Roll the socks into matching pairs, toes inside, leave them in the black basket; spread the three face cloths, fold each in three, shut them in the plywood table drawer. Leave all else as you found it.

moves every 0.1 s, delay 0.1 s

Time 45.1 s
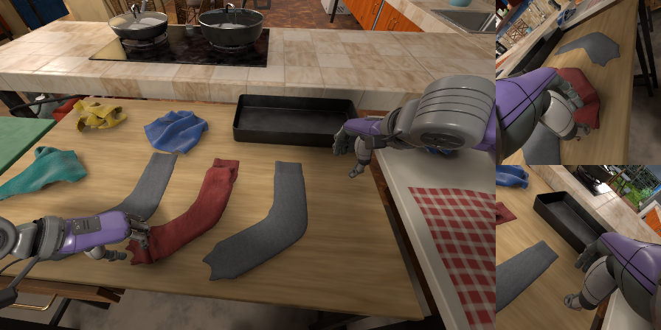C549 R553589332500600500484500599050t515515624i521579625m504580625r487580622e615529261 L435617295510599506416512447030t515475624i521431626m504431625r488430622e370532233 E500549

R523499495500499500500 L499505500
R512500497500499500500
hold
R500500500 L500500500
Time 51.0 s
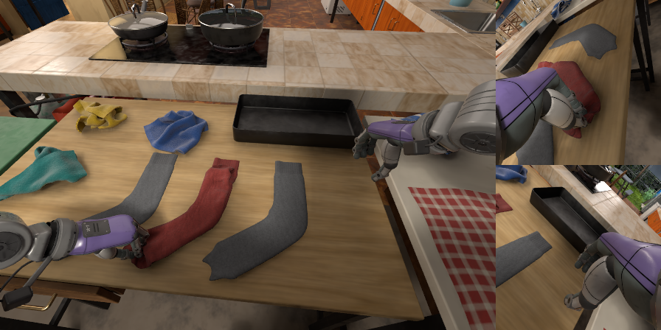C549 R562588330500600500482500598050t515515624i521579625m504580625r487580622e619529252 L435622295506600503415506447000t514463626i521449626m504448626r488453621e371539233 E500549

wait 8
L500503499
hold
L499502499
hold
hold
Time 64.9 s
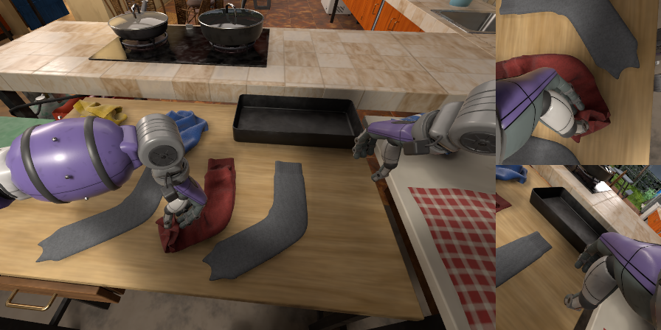C549 R562588330500600500482500598050t515515624i521579625m504580625r487580622e619529252 L456614309451581469431442456019t515470624i521437625m504436625r487436622e398553282 E500549

L496493497508500488500e478492479
L495495497508500488500
L495497497508500487500
L495498497507500487500
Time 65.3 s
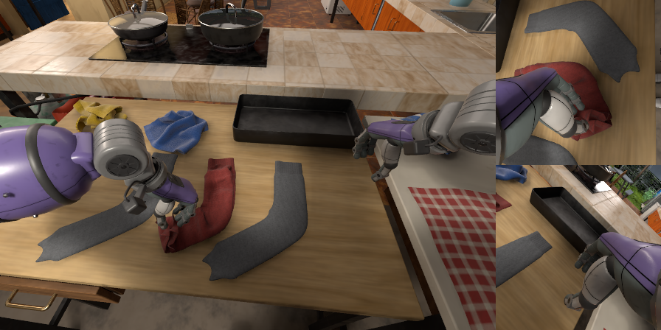C549 R562588330500600500482500598050t515515624i521579625m504580625r487580622e619529252 L455611308467592479422461451019t515470624i521437625m504436625r487436622e388551272 E500549

L494498497507500487500
L493498496508500487500
L493499495508500488500
L493499496507500489500
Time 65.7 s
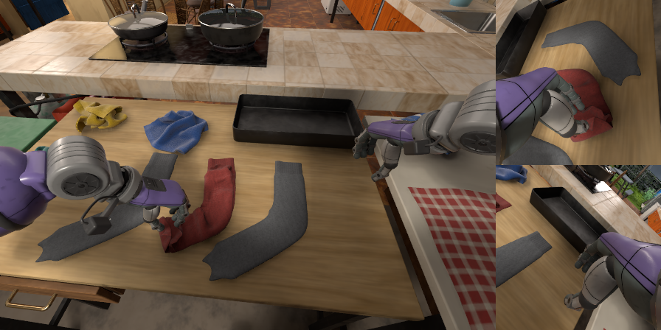C549 R562588330500600500482500598050t515515624i521579625m504580625r487580622e619529252 L453611306485598491417483448019t515470624i521437625m504436625r487436622e380548260 E500549

L493499496507500488500
L493500496507500489500
L493500495506500490500
L494500495505500490500
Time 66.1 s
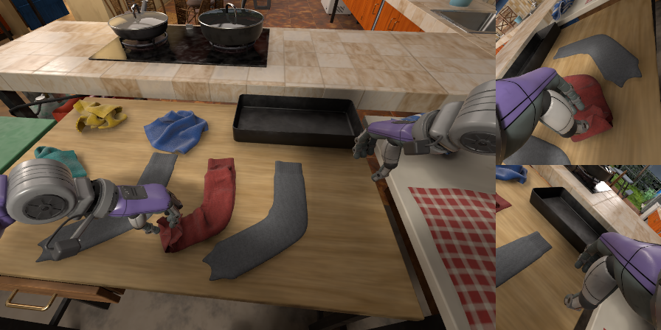C549 R562588330500600500482500598050t515515624i521579625m504580625r487580622e619529252 L451610305502600501415502447019t515470624i521437625m504436625r487436622e374544248 E500549

L494500496505500491500
L494501497505500492500
L495501497504500494500
L497501498502500497500
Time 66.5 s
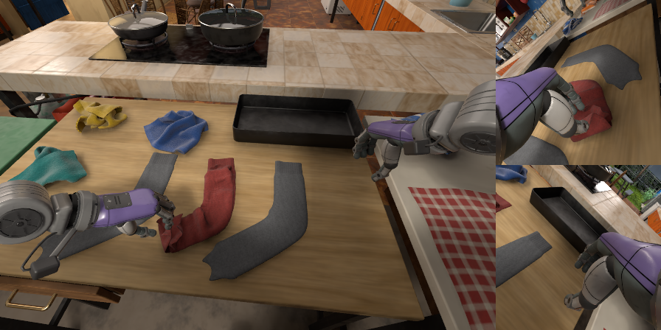C549 R562588330500600500482500598050t515515624i521579625m504580625r487580622e619529252 L449610304515598509416517448019t515470624i521437625m504436625r487436622e372540241 E500549

L499500500
hold
hold
L502500501t500506500i500494500m500494500r500494500
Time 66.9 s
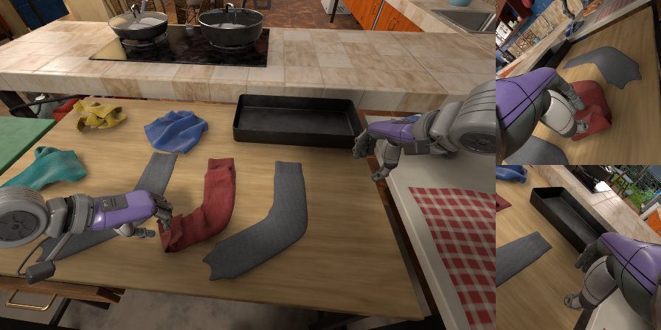C549 R562588330500600500482500598050t515515624i521579625m504580625r487580622e619529252 L448610304517598510417519448019t515470624i521437625m504436625r487436622e372539239 E500549

L503500502500501500500t500511500i500488500m500489500r500489500
L503500503500502500500t500516500i500484500m500484500r500485500
L504500504500502501500t500515500i500485500m500485500r500485500
L504501504500502501500
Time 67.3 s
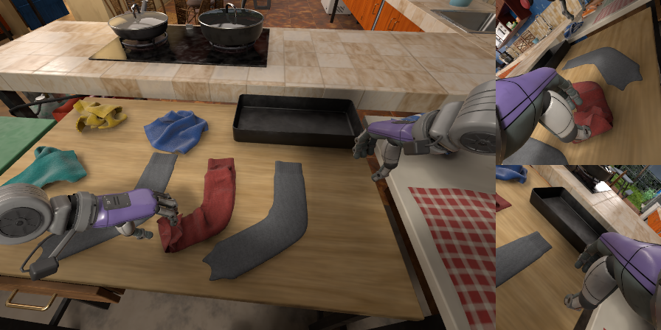C549 R562588330500600500482500598050t515515624i521579625m504580625r487580622e619529252 L449610304517598509416519450046t515483625i521423625m504422625r487423622e372540241 E500549

L504501504499503500500
L504501504499503500500r500498500
L504502504500503501500
L503502503500503501500
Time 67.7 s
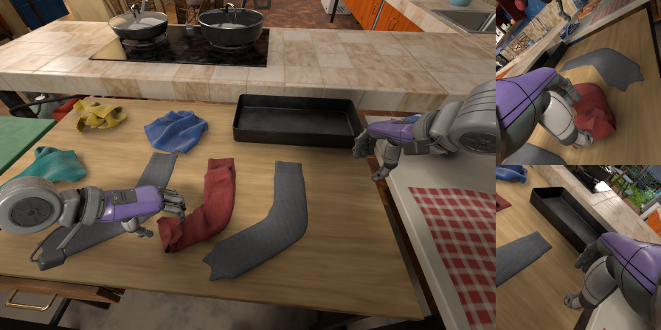C549 R562588330500600500482500598050t515515624i521579625m504580625r487580622e619529252 L451611306516598508414518453059t515490625i521416625m504416625r487416622e373542243 E500549

L503502502500503501500
L502502502500503501500
L501503501
L500504500500501500500
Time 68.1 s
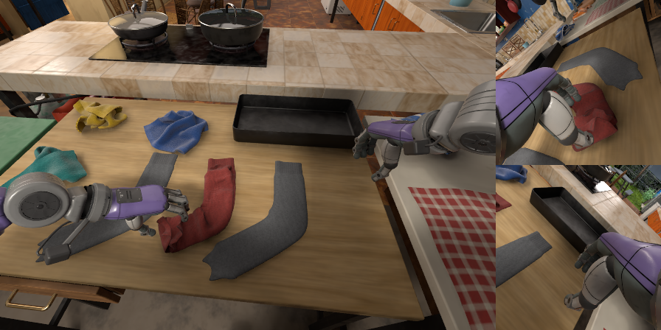C549 R562588330500600500482500598050t515515624i521579625m504580625r487580622e619529252 L452612307515599507411517457060t515490625i521416625m504416625r487415622e374544246 E500549

L500506500
L500507500
L500508500
L500509500
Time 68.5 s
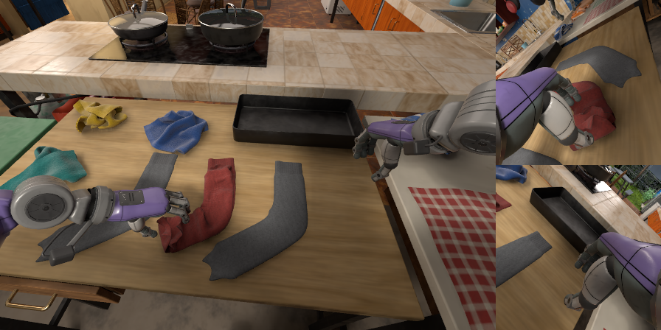C549 R562588330500600500482500598050t515515624i521579625m504580625r487580622e619529252 L452615307515599507411517457060t515490625i521416625m504416625r487415622e374545246 E500549

L500510500
L500509500
L500508500
L500508500
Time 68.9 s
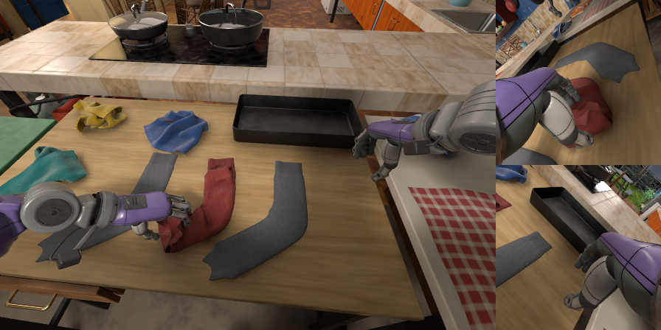C549 R562588330500600500482500598050t515515624i521579625m504580625r487580622e619529252 L452619307515599507411517457060t515490625i521416625m504416625r487415622e375547247 E500549

L500507500
hold
hold
L500500500
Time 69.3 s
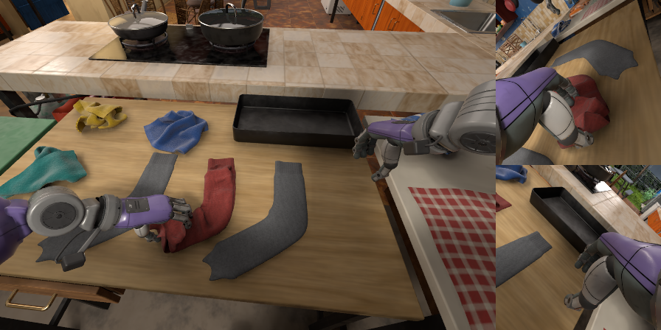C549 R562588330500600500482500598050t515515624i521579625m504580625r487580622e619529252 L452621307515599507411517457060t515491625i521416625m504416625r487415622e375548248 E500549

hold
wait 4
L499500500t500497500i500503500m500503500r500503500
L499500499500500499500t500492500i500509500m500508500r500508500
L498500499501500498500t500488500i500512500m500512500r500512500
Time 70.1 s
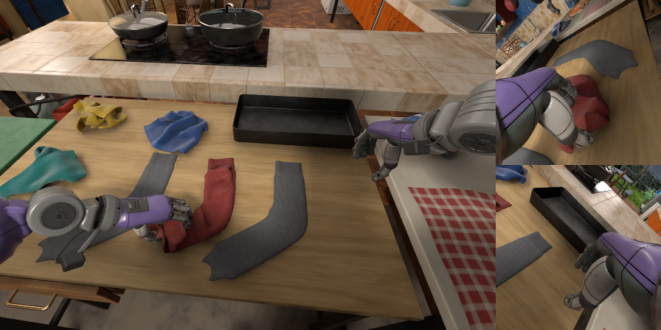C549 R562588330500600500482500598050t515515624i521579625m504580625r487580622e619529252 L452621307515599507411517457057t515489625i521418625m504417625r487417622e375548247 E500549

L498500499501500498500t500489500i500512500m500512500r500512500
L498500499501500498500t500490500i500511500m500512500r500512500
L498500499501500498500t500490500i500511500m500512500r500513500
L498500500501500498500t500489500i500510500m500511500r500508500
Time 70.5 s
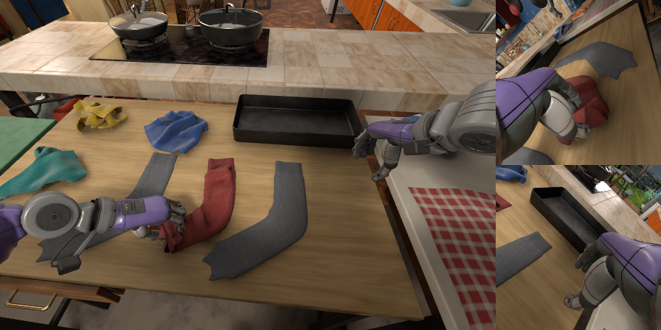C549 R562588330500600500482500598050t515515624i521579625m504580625r487580622e619529252 L451621307518598509412520458028t515476625i521433625m504433625r487433622e375547246 E500549

L499501500501500498500t500493500i500505500m500505500r500506500
L499501499501500497500t500495500i500504500m500503500
L498500498501500497500t500497499r500506500
L498500499502500497500t501492498i500505499m501504499r500507500
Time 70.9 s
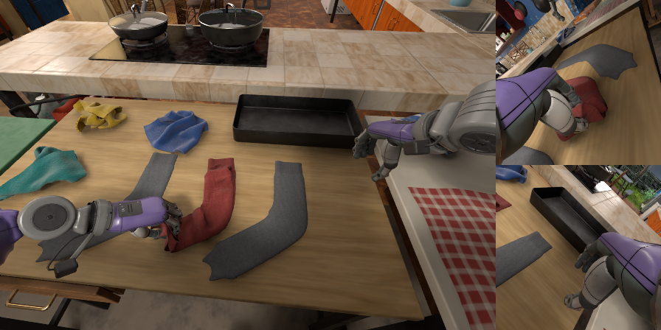C549 R562588330500600500482500598050t515515624i521579625m504580625r487580622e619529252 L451621307522597510413524458012t515467625i521441626m504440626r487440622e374547245 E500549

L498501499502500497500t500498500i500501500m500501500r500500499
L498500499502500496500t500499500
L498500499502500495500m500499500
L498501499502500494500
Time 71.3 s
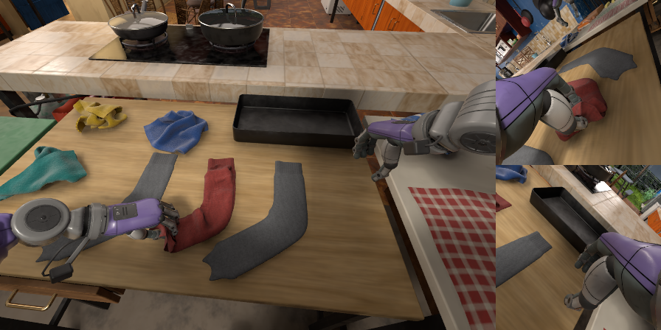C549 R562588330500600500482500598050t515515624i521579625m504580625r487580622e619529252 L450621306528595513414530459008t515465624i521442626m504442626r487442621e374547243 E500549

L498501499503500494500
L497501499504500493500
L497501498504500492500
L498501498505500490500
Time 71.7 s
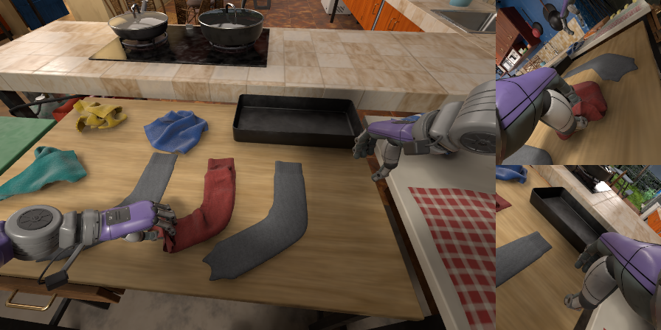C549 R562588330500600500482500598050t515515624i521579625m504580625r487580622e619529252 L449621306537591517418541460009t515465624i521441626m504441625r487441621e374549240 E500549

L497501499505500489500
L497501499504500492500i500501499
hold
hold
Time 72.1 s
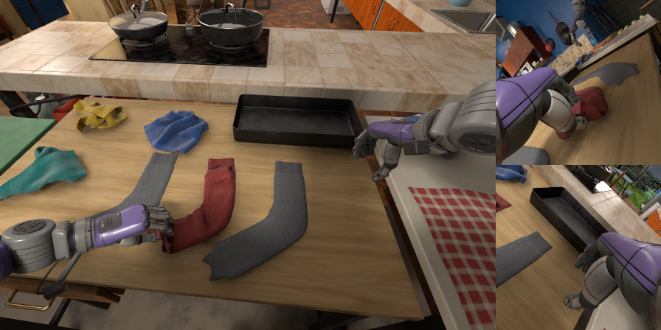C549 R562588330500600500482500598050t515515624i521579625m504580625r487580622e619529252 L449621305548585523424553463008t515465624i521442625m504441625r487441621e375554235 E500549

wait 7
Li499501500
Lt500500501
hold
L500500500499500501500
L501500501498500504500
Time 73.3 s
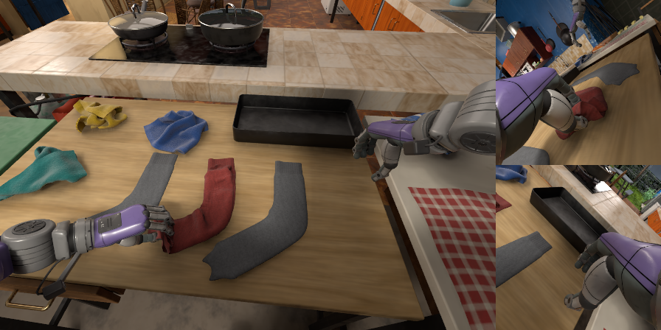C549 R562588330500600500482500598050t515515624i521579625m504580625r487580622e619529252 L449621305548585523424553463008t515465625i520442625m504441625r487441621e375554235 E500549

L501499501497500506500t500500499i501501500e499495503
L501498501497500508500
L501497500496501509500
L501497501495501509500
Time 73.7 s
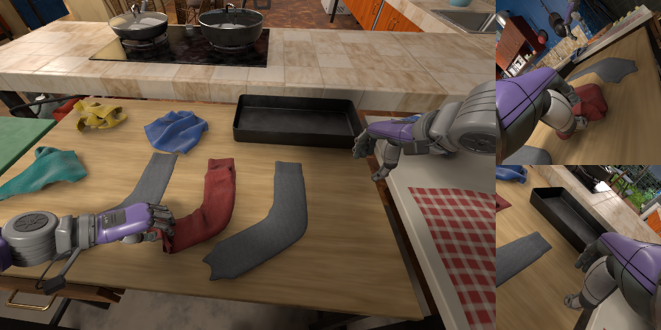C549 R562588330500600500482500598050t515515624i521579625m504580625r487580622e619529252 L449621306539590519419543461009t515465624i521442625m504441625r487441621e374552237 E500549

L501497501495500510500
L502497500495500511500
L502497501494500512500
L501498501494500513500
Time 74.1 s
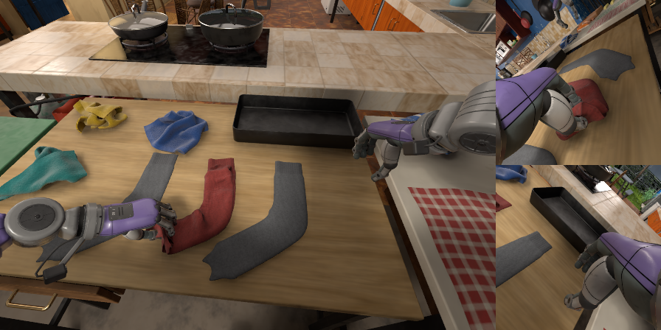C549 R562588330500600500482500598050t515515624i521579625m504580625r487580622e619529252 L449620305525596511413527459009t515465624i521442625m504441625r487441621e374547241 E500549

L502498501494500514500
L502498501493500514500
L501498502493500514500
L502499502493500514500i499500500
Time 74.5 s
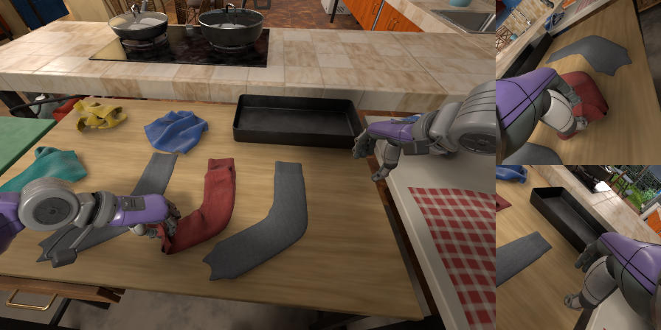C549 R562588330500600500482500598050t515515624i521579625m504580625r487580622e619529252 L449619306505600502409505458009t515465624i521442625m504441625r487441621e375547247 E500549

L503499501493500515500t500499500
L503499501493500515500
L503499502493500515500
L503499502493500515500t501499500i501500500
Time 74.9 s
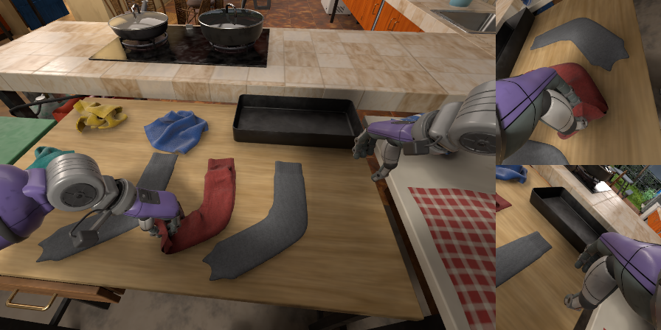C549 R562588330500600500482500598050t515515624i521579625m504580625r487580622e619529252 L449619306482598492411480459009t515465624i520442625m504441625r487441621e379551255 E500549

L504499502493500514500
L504500501493500514500
L504500502494500515500t500499500
L504500502494500515500
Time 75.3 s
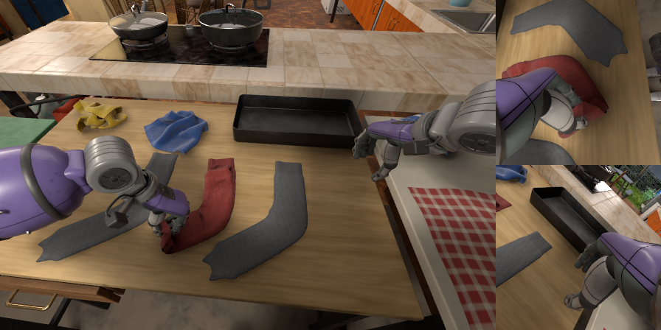C549 R562588330500600500482500598050t515515624i521579625m504580625r487580622e619529252 L450618306462590482418457462008t516465625i521441626m504441625r487441621e386555266 E500549

L504501501493500514500
L504501502494500513500
L504501502494500513500
L504501501494500512500e521499521
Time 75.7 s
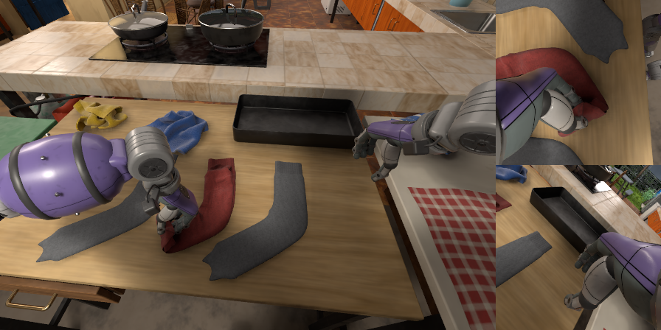C549 R562588330500600500482500598050t515515624i521579625m504580625r487580622e619529252 L451618307444578473429438467008t515464625i521441626m504441625r487441621e395557277 E500549

L503501501494500512500e520498520
L503502502495500511500t499499499
L504502502495500510500i499501499
L503501502496500510500
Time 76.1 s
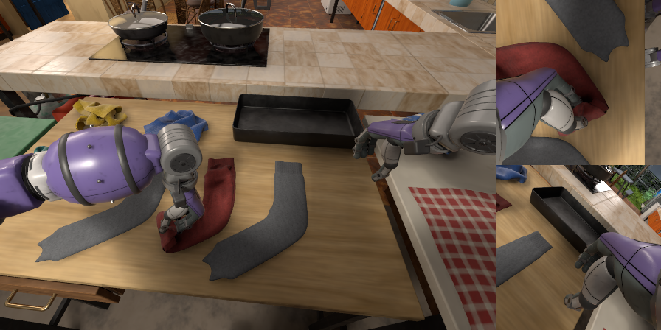C549 R562588330500600500482500598050t515515624i521579625m504580625r487580622e619529252 L452618307431565467442424473008t515464624i521441626m504441625r487441621e404557285 E500549

L503502501496501509500
L503502501496501508500t500500501e516498510
L502501501497500506500t500500501
Li501500500
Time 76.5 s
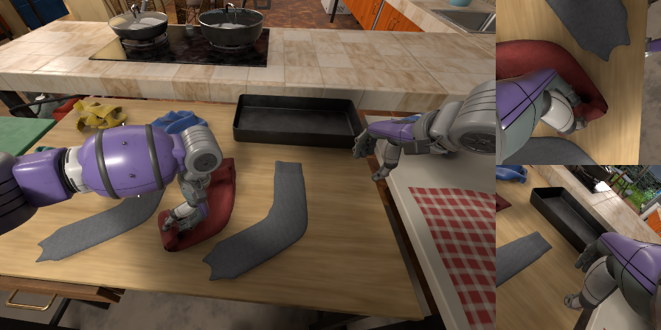C549 R562588330500600500482500598050t515515624i521579625m504580625r487580622e619530252 L453618308423553464452415478008t514465625i520442625m504442625r487441621e412558290 E500549

L500501500500500501500t501500499
hold
hold
hold
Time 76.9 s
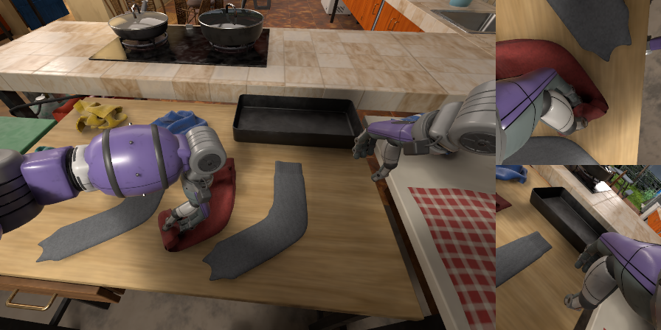C549 R562588330500600500482500598050t515515624i521579625m504580625r487580622e619529252 L453618308422552464453414478008t515465624i521442625m504442625r487441621e413558291 E500549

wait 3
L500499500t500505500i500495500m500493500r500494500
L500498500i500494500m500492500
L501498500m500491501
L501499500
L501499500m499494501
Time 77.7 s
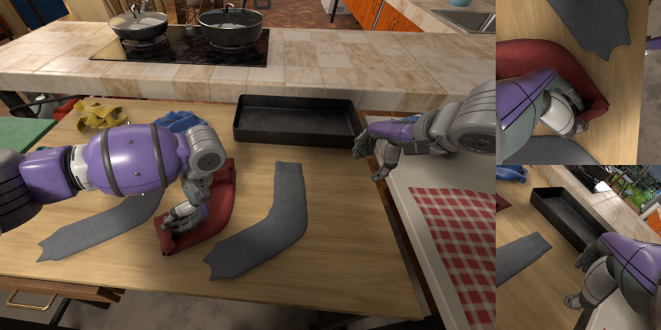C549 R562588330500600500482500598050t515515624i521579625m504580625r487580622e619529252 L453618308422552464453414478018t515470624i521436625m504437625r487436621e413557291 E500549

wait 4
Lm500497501
hold
hold
L506500503501500498500m500498501
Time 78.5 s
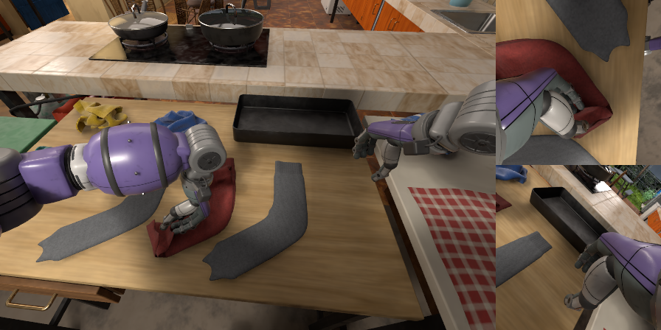C549 R562588330500600500482500598050t515515624i521579625m504580625r487580622e619529252 L453617308422552464453414478020t515470624i521436625m504434625r487435621e413557291 E500549

L512500506502500495500
L513499506502500493500m501498501
L511498505503500493500m501499501
L509497504504500492500
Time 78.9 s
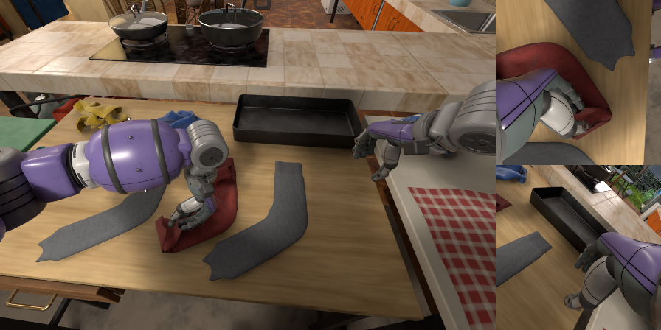C549 R562588330500600500482500598050t515515624i521579625m504580625r487580622e619529252 L458617310427558465447419476021t515470624i521436625m504433626r487435621e414558291 E500549

L508497504504500491500m500501500
L507497503504500491500m499502499
L506497502505500490500
L503496502505500490500e484496492
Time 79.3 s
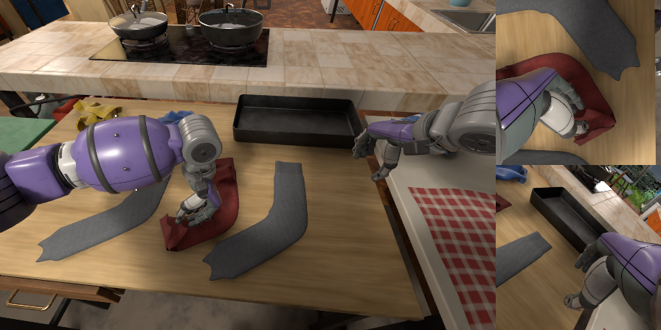C549 R562588330500600500482500598050t515515624i521579625m504580625r487580622e619529252 L461616311435570469437428471020t515470624i521436625m504434626r487435621e411557290 E500549

L500495501505500489500m500501500e483495491
L499495500505500489500
L498494499505500489500
L498493499505500488500
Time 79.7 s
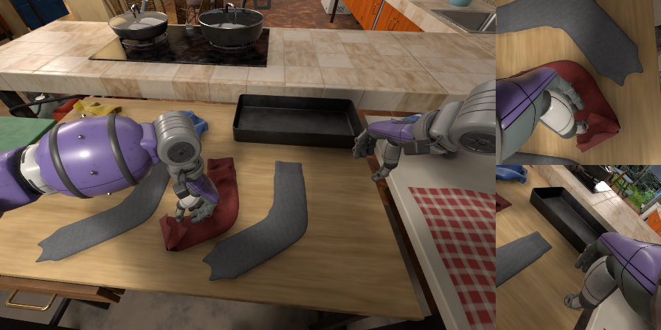C549 R562588330500600500482500598050t515515624i521579625m504580625r487580622e619529252 L462614312448582476426442466020t515470624i521436625m504436626r487435621e404556285 E500549

L497493498506500488500
L497493498506500488500
L497493499505500488500
L496494499505500488500
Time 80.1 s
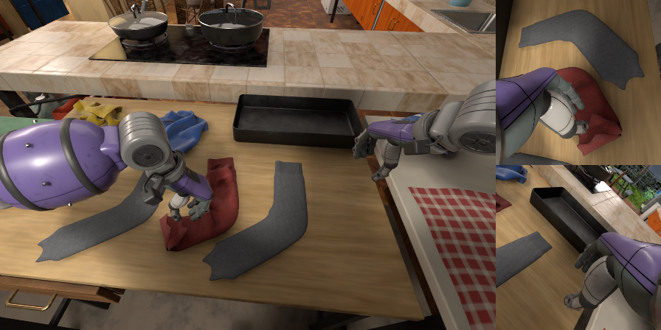C549 R562588330500600500482500598050t515515624i521579625m504580625r487580622e619529252 L462611312464592483417460461020t515470624i521436625m504436626r487435621e395555278 E500549

L496494498506500488500
L496496498506500487500
L495498498505499487500
L494498497505499488500
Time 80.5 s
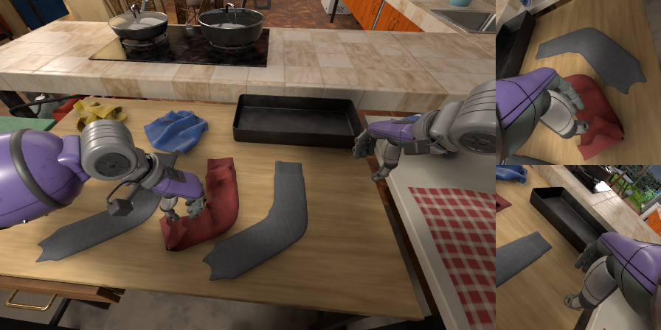C549 R562588330500600500482500598050t515515624i521579625m504580625r487580622e619529252 L461609311482598492411480459020t515470624i521436625m504436626r487435621e386553268 E500549

L494499496505500488500
L493500496505501489500
L491500496505500489500
L491500496505500489500
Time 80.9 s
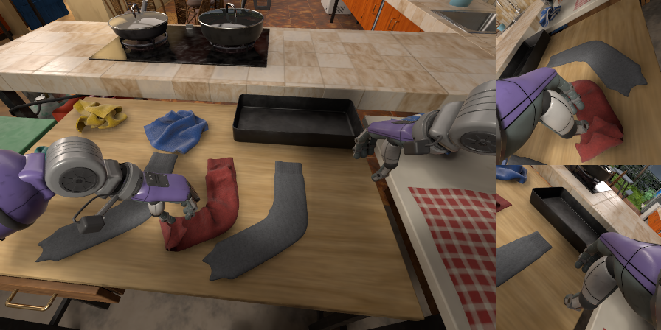C549 R562588330500600500482500598050t515515624i521579625m504580625r487580622e619529252 L458609310499600499409499458020t515470624i521436625m504436626r487435621e380551258 E500549

L491500496505500490500
L491500496505500491500
L491500495504500491500
L491500495503500491500
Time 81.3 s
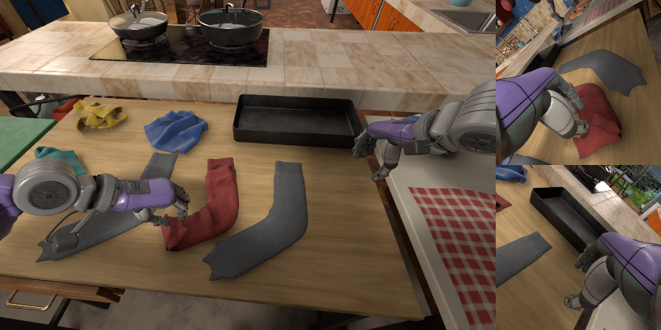C549 R562588330500600500482500598050t515515624i521579625m504580625r487580622e619529252 L455609308514599507410515458020t515470624i521436625m504436626r487435621e375547248 E500549

L491500496503500492500
L493501497503500494500
L494501498503500495500
L496500499502500497500
